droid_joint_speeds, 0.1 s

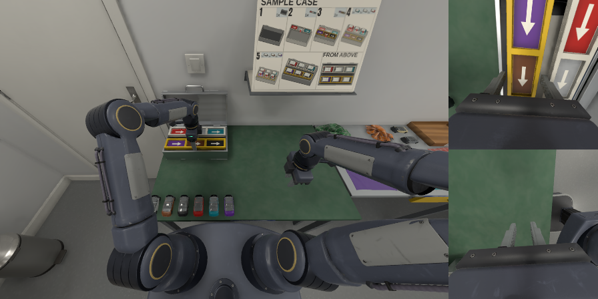R joints 8 2 6 126 -26 54 -77, 319 -262 157, 0 0 -100, -100 0 0, 30. L joints -5 50 5 74 -27 62 -68, 574 155 91, 0 1 -100, 100 0 0, 75. Torso joints 499. Base. Head 0 52. Camera 48 0 706, 61 0 -79, 0 -100 0

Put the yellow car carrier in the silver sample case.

[0.00, 0.00, 0.00, 0.00, 0.00, 0.00, 0.00, 0.73, 0.00, 0.00, 0.00, 0.00, 0.00, 0.00, 0.00, 0.27, 0.000, 0.000, 0.000, 0.00, 0.00, 0.00]
